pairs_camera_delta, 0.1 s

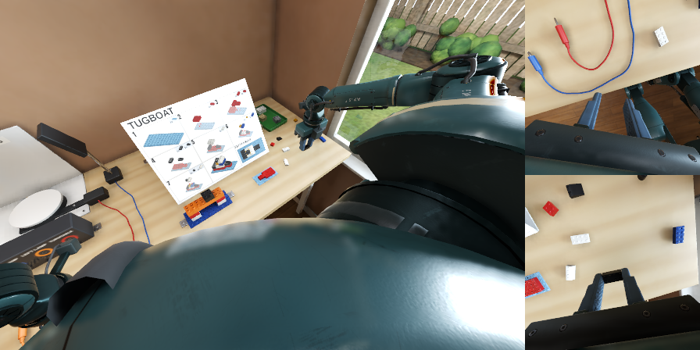R 178 -121 716, 2 54 84, 85 -45 27, 31. L -336 279 390, 1 60 80, 99 -9 5, 38. Base. Head -37 54. Camera 1348, 0 -59 -80

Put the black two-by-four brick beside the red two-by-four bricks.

R: position x=-23 y=+10 z=-14 rotation rx=+1.4 ry=-9.9 rz=-13.3 grip=-31 | L: position x=+0 y=+0 z=+0 | base forward=+0 left=+0 turn_left=+0.0
